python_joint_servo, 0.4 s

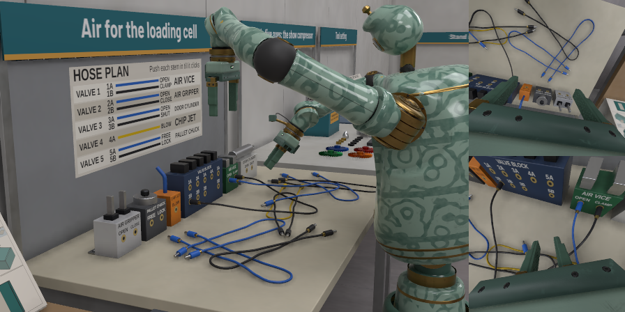R joints 114 60 -119 114 -121 43 20, 553 -231 122, 51 34 -79, 55 -83 0, 28. L joints 133 37 -100 84 162 -129 94, 517 218 360, 0 0 -100, 0 100 0, 110. Torso joints 273. Base. Camera -88 1547 532, 39 -90 -20, -92 -40 0
right.servo_j([1.984, 1.052, -2.079, 1.997, -2.115, 0.751, 0.343])
right.gripper.move(0.028)
left.servo_j([2.321, 0.644, -1.737, 1.467, 2.821, -2.257, 1.649])
left.gripper.move(0.110)
torso.move(0.273)
base.move(0.000, 0.000, 0.000)

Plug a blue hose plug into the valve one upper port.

right.servo_j([2.005, 1.122, -2.119, 2.088, -1.879, 0.721, -0.069])
left.servo_j([2.320, 0.644, -1.737, 1.468, 2.819, -2.257, 1.649])
